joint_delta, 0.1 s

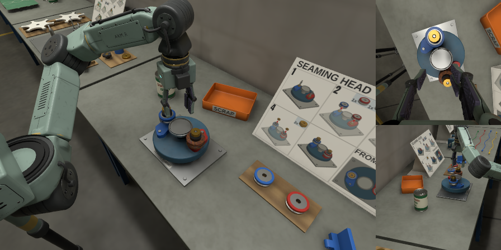R joints -54 111 60 111 -122 -109 43, 599 -47 198, -1 1 -100, 94 -34 -1, 55. Torso joints 611. Base. Camera 300 -393 596, 49 50 -72, 70 -71 -2

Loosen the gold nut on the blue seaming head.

R591491522472528504598495
